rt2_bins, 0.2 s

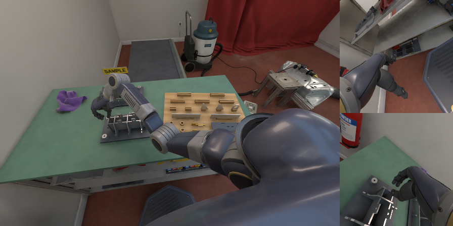R 590 87 984, 1 10 -100, 34 94 9, 14, tips 15 32 124, 23 62 126, 7 61 125, -10 40 65, -21 38 58. L 92 272 522, 0 0 -100, -100 0 0, 96, tips 15 12 123, 21 -106 124, 4 -106 125, -13 -107 122, -28 -104 102. Base. Head -28 52. Camera 98 -34 1505, 54 -29 -79, -47 -88 0

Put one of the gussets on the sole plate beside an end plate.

0 128 128 145 128 128 128 217 128 128 128 128 128 128 128 128 128 128 128 128 128 128 128 128 128 128 128 128 128 0 128 128 128 128 128 128 128 128 128 128 128 128 128 128 128 128 128 128 128 128
